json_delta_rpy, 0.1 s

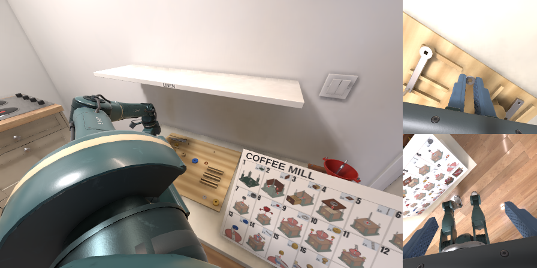R 391 -143 418, 0 0 -100, 0 -100 0, 110. L 205 747 54, 1 -1 -100, 61 79 0, 14. Base. Head 57 34. Camera 77 74 557, 45 69 -56, 84 -54 0

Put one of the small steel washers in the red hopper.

{"left": {"position": {"x": -6.2, "y": -7.8, "z": 4.0}, "rotation": {"roll": 0.3, "pitch": -0.1, "yaw": -3.1}, "grip": 0.00}}
